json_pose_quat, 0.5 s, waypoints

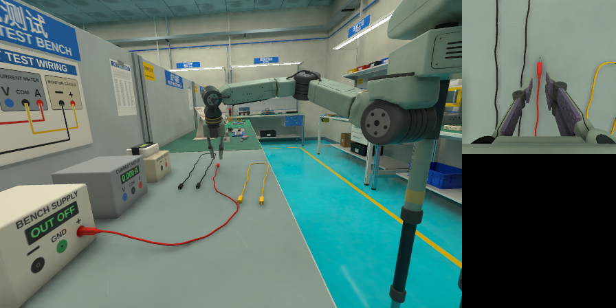R 787 -201 69, 11 -32 -94, -94 -33 0, 24. Base. Camera 441 621 265, 32 -92 -22, -95 -31 -5
{"arm": {"position": [0.787, -0.201, 0.069], "rotation": [0.101, 0.802, -0.571, 0.141], "gripper": 0.024}, "base": [0.000, 0.000, 0.000]}

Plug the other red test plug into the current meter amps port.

{"arm": {"position": [0.795, -0.222, 0.024], "rotation": [0.108, 0.789, -0.588, 0.142]}}
